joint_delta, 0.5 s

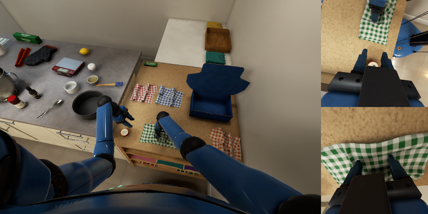R joints -31 34 28 0 -62 34, 504 42 14, 0 0 -100, -5 -100 0, 73. L joints 18 12 84 27 -104 -103, 492 244 154, 0 -47 -88, -100 1 0, 40. Torso joints 835. Base. Head 7 56. Camera 100 8 949, 55 7 -83, 12 -99 0

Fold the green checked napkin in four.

R500468579500453500501 L500499502500499500500 B500500500
